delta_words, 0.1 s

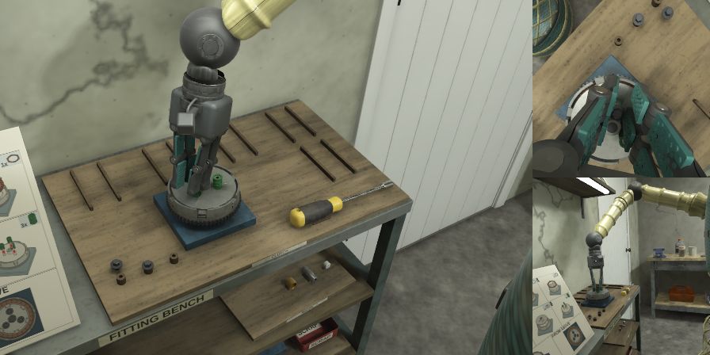R -82 623 720, -11 97 -20, -86 0 50, 17. Base. Camera 747, 4 65 76, 100 -6 0

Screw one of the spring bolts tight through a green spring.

R right 4 up 4 near 1 ccw 24 close 1 B500500500
